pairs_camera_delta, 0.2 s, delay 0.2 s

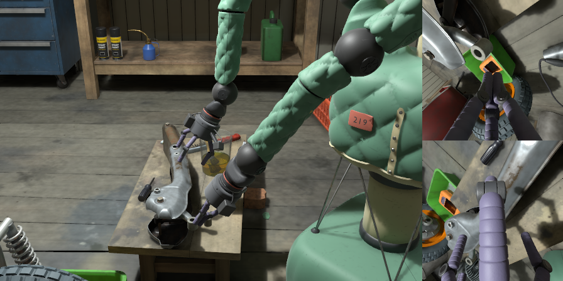R -78 54 1506, -49 81 33, 34 -18 92, 102. L -33 213 1273, -54 69 48, 80 60 4, 2. Camera 891, -1 -90 -44

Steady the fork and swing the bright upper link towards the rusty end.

R: position x=-29 y=+50 z=+21 | L: position x=+0 y=+0 z=+0 grip=-2
